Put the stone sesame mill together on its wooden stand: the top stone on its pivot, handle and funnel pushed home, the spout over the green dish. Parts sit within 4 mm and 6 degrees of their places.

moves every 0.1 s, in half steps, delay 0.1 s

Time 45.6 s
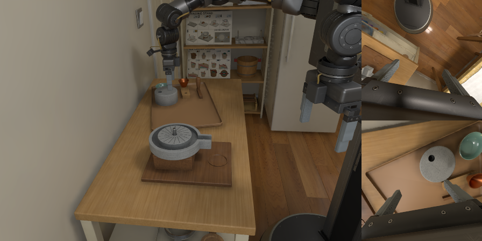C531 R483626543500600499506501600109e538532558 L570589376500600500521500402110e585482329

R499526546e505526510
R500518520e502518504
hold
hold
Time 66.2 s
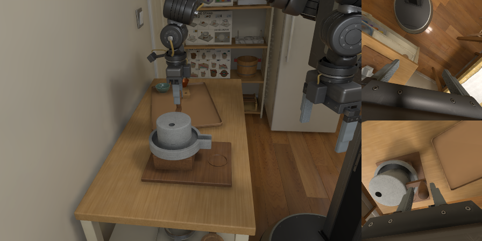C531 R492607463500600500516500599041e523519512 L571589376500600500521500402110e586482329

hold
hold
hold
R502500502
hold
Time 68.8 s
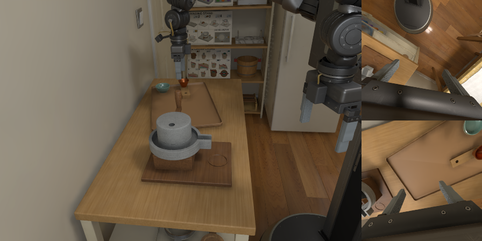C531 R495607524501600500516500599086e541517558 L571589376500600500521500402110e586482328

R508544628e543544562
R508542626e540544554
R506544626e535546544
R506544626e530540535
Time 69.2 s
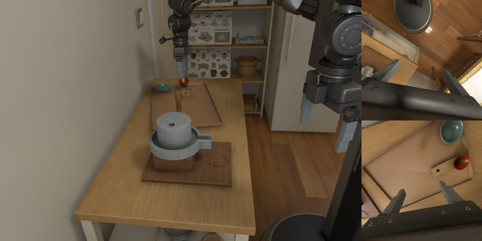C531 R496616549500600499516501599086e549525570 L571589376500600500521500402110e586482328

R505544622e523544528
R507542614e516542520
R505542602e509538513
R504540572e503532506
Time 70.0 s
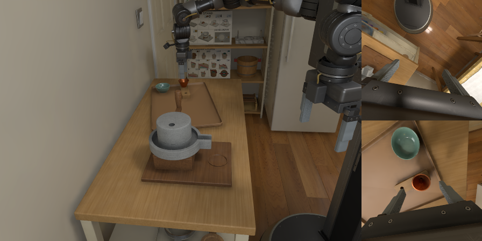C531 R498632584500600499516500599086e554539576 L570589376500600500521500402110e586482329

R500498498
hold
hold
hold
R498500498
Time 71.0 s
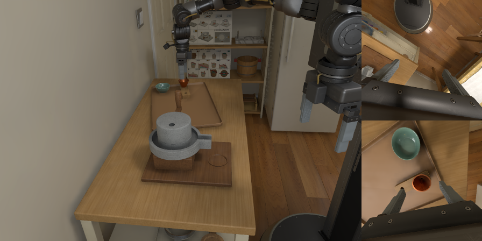C531 R498632584500600500516500599086e554539576 L570589376500600500521500402110e586482329

R500516500500500500486 Le490496501
R500532500
R500542500e493524493
R500544500e492532497
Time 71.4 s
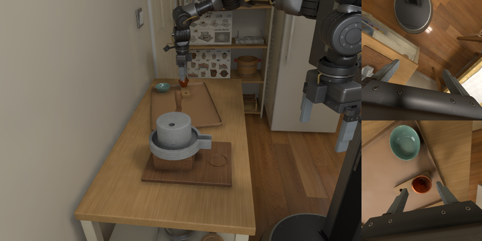C531 R498636584500600500516500599072e553540575 L571589376500600500521500402110e585482329

R500534500
R500522500
R500510500
hold
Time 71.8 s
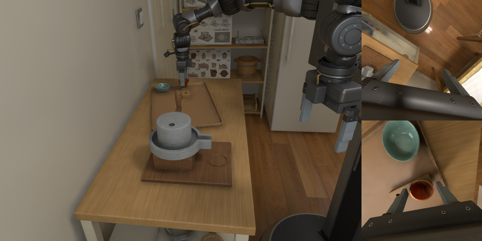C531 R497642584500600500516500599072e552544574 L570589376500600500521500402110e585482329

hold
R500500500500500500468
hold
hold
hold
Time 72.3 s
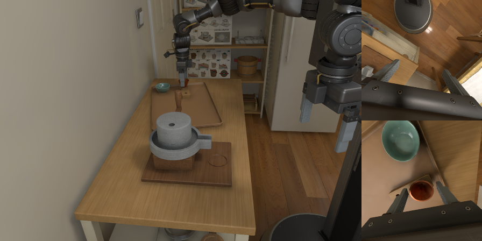C531 R497643584500600500516500599066e552545574 L570589376500600500521500402110e585482329

hold
hold
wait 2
R502484498
R502468498
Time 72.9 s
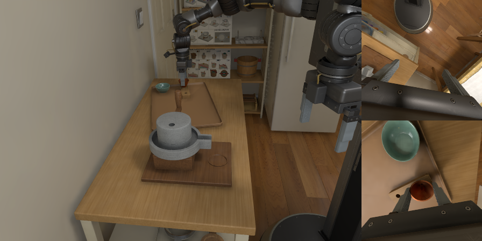C531 R497642584500600500516500599053e552545574 L570589376500600500521500402110e585482329

R500456500
R500452496
R498448466
R496448430
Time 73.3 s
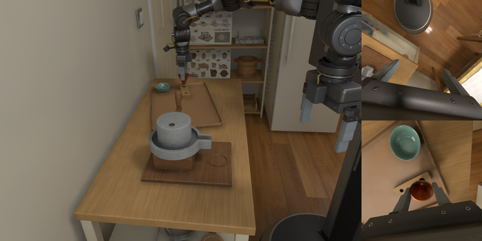C531 R497634583500600500516500599053e553541576 L571589376500600500521500402110e585482329

R493448398
R493448378
R490448370e473466475
R489448366e466456466
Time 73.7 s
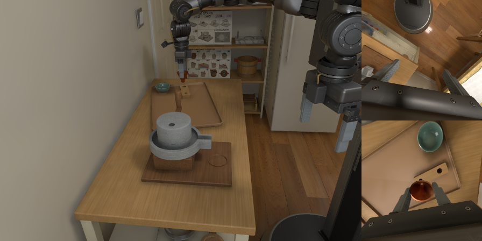C531 R496624563499600500516500599053e553536576 L570589376500600500521500402110e585482329

R491448366e459448454
R494450368e456452447
R491448366e453448437
R492448368e452446427
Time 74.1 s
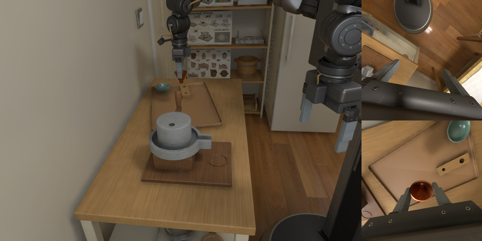C531 R495613536499600500516500599053e546527567 L570589376500600500521500402110e585482329

R492448368
R491448366e457452416
R491450368e460450408
R492448368e463452403
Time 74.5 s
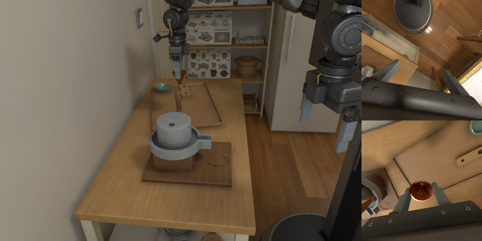C531 R493603510500600500516500599053e537517552 L570589376500600500521500402110e585482329

R491448368e469456399
R491448368e476452392
R492450370e482456387
R492448370e486464387
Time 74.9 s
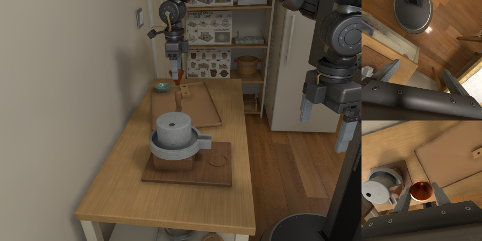C531 R492594486500600500516500599053e530507531 L570589376500600500521500402110e585482329

R491448368e491472382
R492450368e502464373
R492452370e512468368
R492456370e516480367
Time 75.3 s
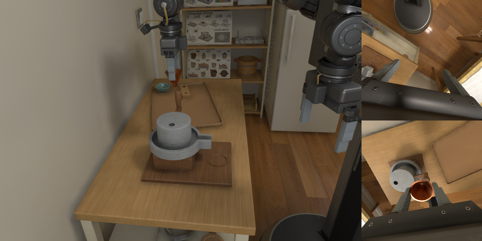C531 R490583457500600500516500599053e529501507 L570589376500600500521500402110e585482329

R495484382e511506380
R495514398e507524397
R495546432
R493560458
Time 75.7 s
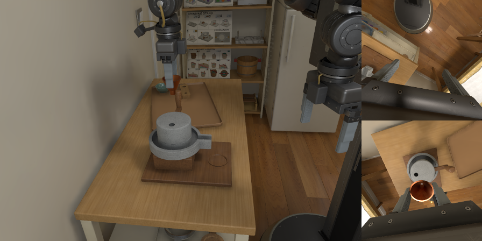C531 R489581434500600500516500599053e531500482 L571589376500600500521500402110e585482329

R496564482
R499558490
R502550496
R502542498
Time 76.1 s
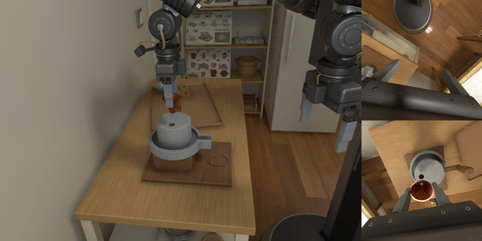C531 R488593430500600500516500599053e529508477 L570589376500600500521500402110e585482329

R500526500
hold
hold
hold
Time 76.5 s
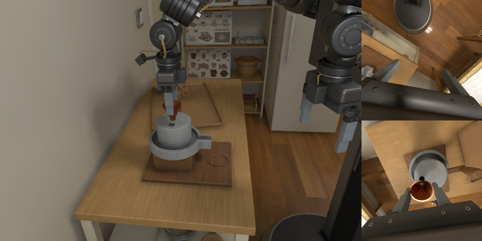C531 R488598430500600500516500599053e528512477 L570589376500600500521500402110e585482329

hold
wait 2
R502498502
hold
hold
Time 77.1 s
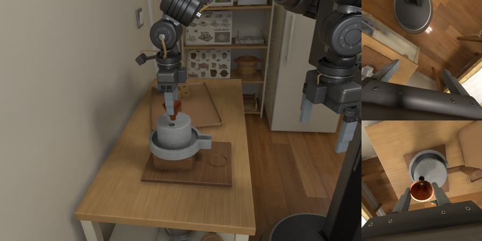C531 R488598430500600500516500599053e528512477 L570589376500600500521500402110e585482329

hold
R500502500
R498506500
R496508500
R496510500
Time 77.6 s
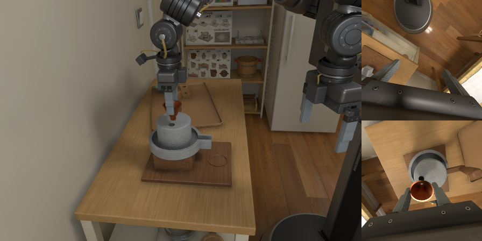C531 R488598431500600500516500599053e528512477 L570589376500600500521500402110e585482329

R496510500
R496512502
R496512502
R496512500
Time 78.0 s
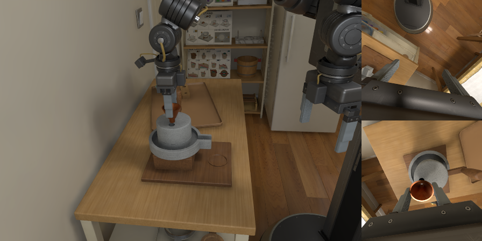C531 R488600431500600500516500599053e527514477 L570589376500600500521500402110e585482329

R498510500
R500512500
R502512500
R500512500
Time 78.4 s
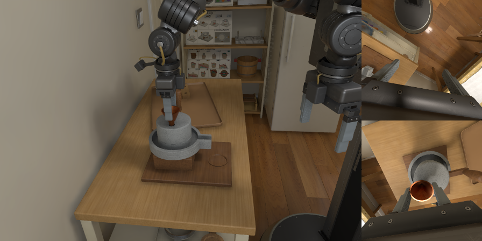C531 R487603431500600500516500599053e527516476 L570589376500600500521500402110e585482329

R500512500
R500512500
R500512500
R500510500
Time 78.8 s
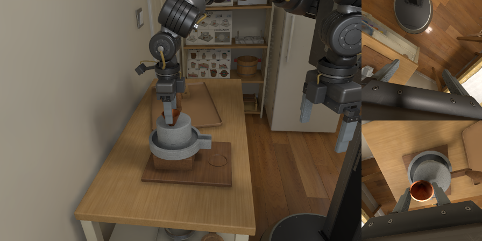C531 R487605431500600500516500599053e527517476 L570589376500600500521500402110e585482329

R500508502
hold
hold
hold
R500504500500498500519
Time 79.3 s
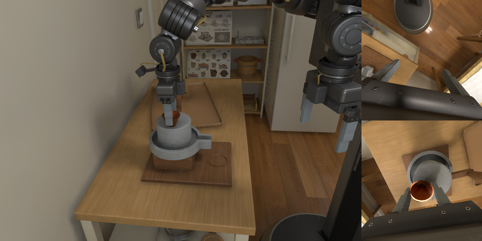C531 R487607431500600500516500599053e526518476 L571589376500600500521500402110e585482329

hold
R500502500500500500500
R500500500
hold
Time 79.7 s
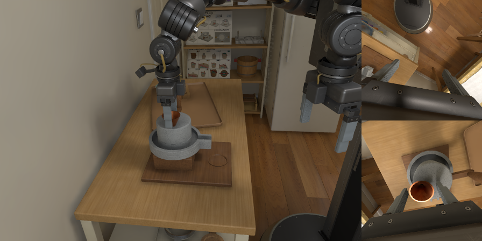C531 R487607431500600500516500599072e526519476 L570589376500600500521500402110e585482329

hold
R502488500
R500478500
R500466500
R500458502500500500532
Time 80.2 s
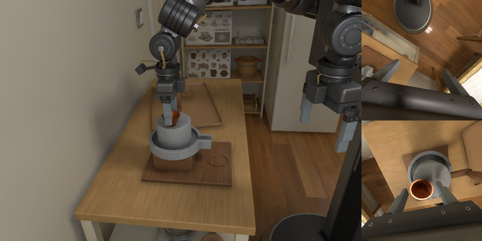C531 R487605431500600500516500599072e527517477 L570589376500600500521500402110e585482329

R500438514500502500500
R498428532502504502500
R494446571502510504500
R490478608503514506500
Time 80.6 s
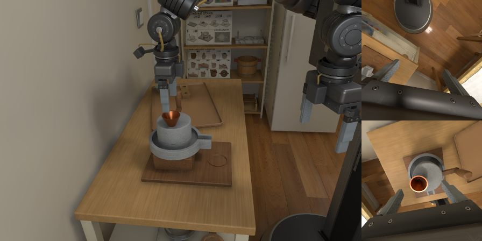C531 R487593435499600500518500598103e528510479 L570589376500600500521500402110e585482329

R486512632505518506500
R485532638505518508500
R487542636505518508500
R487542634505518508500
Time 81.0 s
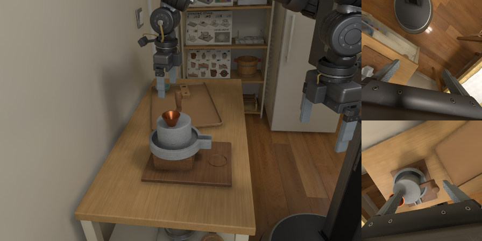C531 R484595461494600503529498596104e526508501 L570589376500600500521500402110e585482329

R488540632505520508500
R487540634505520508500e510518593
R487542638505518508500e516516591
R487540636505518508500
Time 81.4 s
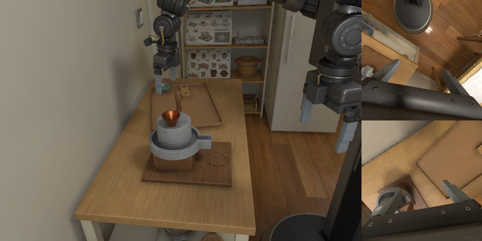C531 R481604487489599508542498591104e526512522 L571589376500600500521500402110e585482329

R487540636507518507500
R487540634507520507500e522544586
R487540634505518510500
R487540636505518510500
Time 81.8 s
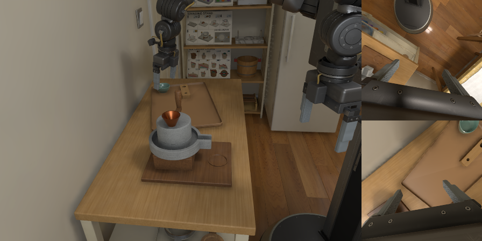C531 R478612514486598513553497584104e530517539 L570589376500600500521500402110e585482329

R487540636505518510500e530548573
R489540636505520508500e529552565
R489542636505520508500e531556561
R487540634505518508500
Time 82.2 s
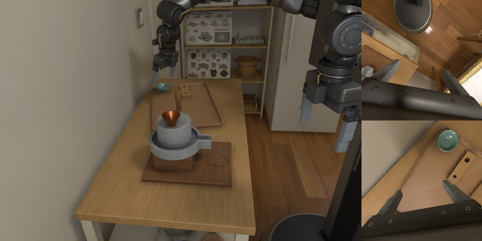C531 R475620542483597518564498577104e536527554 L571589376500600500521500402110e585482329

R487540636507518509500e527550543
R486540632507518509500e524542534
R490540624505518508500
R490540608505514508500
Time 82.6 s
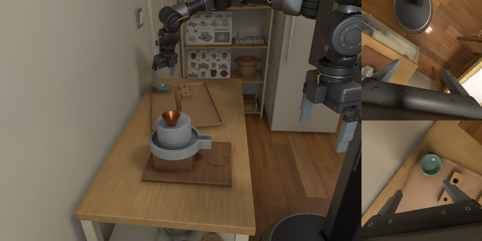C531 R472628568480595524573499568104e541537563 L571589376500600500521500402110e585482329

R492538575503510506500
R495536543502506504500
R496522517
hold
